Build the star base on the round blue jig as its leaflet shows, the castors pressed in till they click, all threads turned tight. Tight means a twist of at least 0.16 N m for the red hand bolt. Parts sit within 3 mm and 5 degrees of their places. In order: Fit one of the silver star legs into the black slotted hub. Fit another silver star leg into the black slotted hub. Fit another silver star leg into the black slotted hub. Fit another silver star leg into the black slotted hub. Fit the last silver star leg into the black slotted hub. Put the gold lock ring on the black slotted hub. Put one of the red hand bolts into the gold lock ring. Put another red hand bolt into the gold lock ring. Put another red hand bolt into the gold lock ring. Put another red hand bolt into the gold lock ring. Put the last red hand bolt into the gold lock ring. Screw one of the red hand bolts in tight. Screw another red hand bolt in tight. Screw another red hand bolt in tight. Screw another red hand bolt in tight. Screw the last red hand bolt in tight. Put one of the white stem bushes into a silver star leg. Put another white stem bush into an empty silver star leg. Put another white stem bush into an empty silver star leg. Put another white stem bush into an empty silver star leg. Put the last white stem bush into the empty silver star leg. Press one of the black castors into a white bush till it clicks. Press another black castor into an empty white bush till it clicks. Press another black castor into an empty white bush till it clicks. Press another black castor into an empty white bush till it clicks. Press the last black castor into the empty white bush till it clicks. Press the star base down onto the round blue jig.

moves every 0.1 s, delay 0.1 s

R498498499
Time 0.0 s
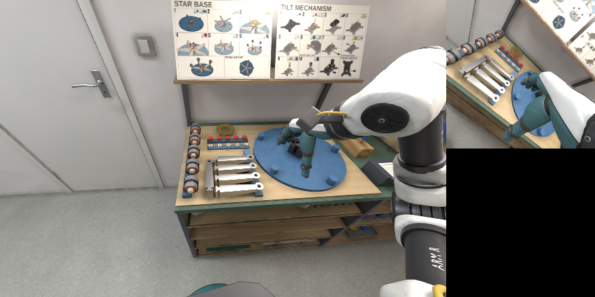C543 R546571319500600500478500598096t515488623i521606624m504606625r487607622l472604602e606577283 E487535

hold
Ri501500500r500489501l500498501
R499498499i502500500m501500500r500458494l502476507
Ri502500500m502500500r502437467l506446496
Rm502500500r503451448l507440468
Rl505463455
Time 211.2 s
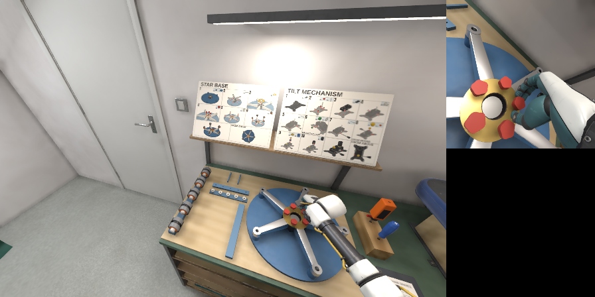C536 R600677360501600499511501599029t515525624i524569625m506569625r490540566l478539559e595619256 E487535

R501498500500464501500t500503500i500496500m500497500
R501498500500464501500t500504500i500495500m500495500
R501498500500464501500t500501500i500498500m500498500
R499498500500465500500t501509498i499496499m500496499r500500499
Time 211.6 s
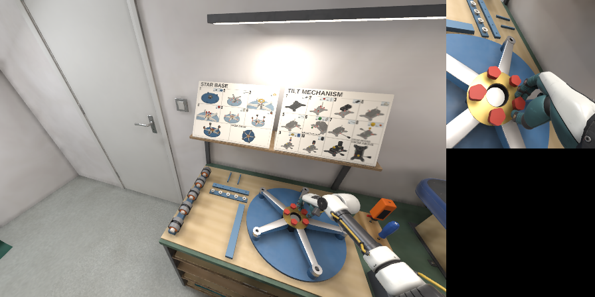C536 R601677359500600499460501592025t515527624i524566626m506567625r490540566l478539559e601612261 E487535

R498497500501477500500t502522493i498490497m500491496r500500497l501501498
R497497500501493500500t503527490i498486495m500488494
R498497499500513500500t502527489r500500497l501501497
R498498499500528500500t503528488i498486495m499489495r500500497
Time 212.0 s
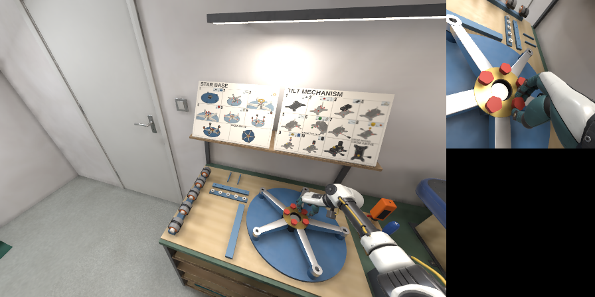C536 R601677359500600500433500574020t515530624i524565625m506564624r490540564l479540557e599610268 E487535

R498497499500536500500t503527490i498487496m499490496r500500497l500500498
R498497500500538500500t504524491i498488496r500500497l500500498
R498497500501538500500t504522492m500490496r500500497l500500498
R498497500501539500500t503519493i498490497m500492497l500501498
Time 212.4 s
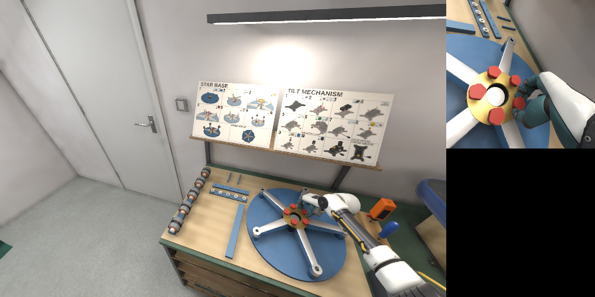C536 R600677359500600499471501596020t514530623i524565625m506565624r490540560l479540555e600613259 E487535

R498497500500541499500t503518494i499491497m500493497r500501498l500501498
R499497500500544499500t503517494r500501498l500501498
R499497501500547499500t503516495i499491497
R499497501500550499500r499501499
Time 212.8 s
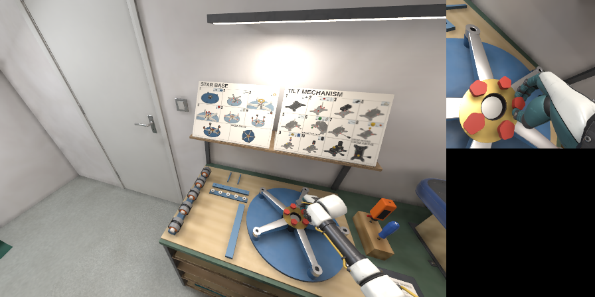C536 R600677359499600499527501596020t515530623i524565625m506565624r490541557l478541552e592621256 E487535

R499497501500552499500t502518494i498490497
R499497500500552499500t502520493m500492497r500501499
R499497500500552499500t503523492i498489497m499491497r500502499
R500497500500552499500t503524491i498487496m499490496
